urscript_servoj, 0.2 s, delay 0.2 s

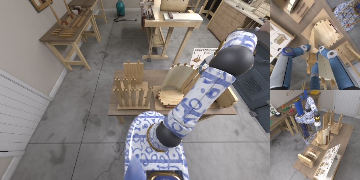R joints 40 35 -2 71 2 76 -147, 473 -348 364, 0 3 -100, -26 96 3, 6, tips 0 -21 146, 4 2 147, -6 3 146. Torso joints 581. Base. Head 0 58. Camera 9 151 861, 53 0 -85, 0 -100 0
servoj([0.6929, 0.6086, -0.0292, 1.2312, 0.0388, 1.3189, -2.5637])
rq_move(244)
set_thumb([0.000, -0.021, 0.146])
set_index([0.004, 0.002, 0.147])
set_middle([-0.006, 0.003, 0.146])
set_torso([0.581])
set_base([0.000, 0.000, 0.0000])
set_head([0.0012, 1.0126])

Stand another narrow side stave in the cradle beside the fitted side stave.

servoj([0.6923, 0.6087, -0.0290, 1.2396, 0.0385, 1.3096, -2.5631])
rq_move(237)
set_thumb([0.000, -0.006, 0.139])
set_index([-0.016, -0.009, 0.131])
set_middle([0.013, -0.008, 0.132])
set_base([0.000, 0.000, 0.0001])
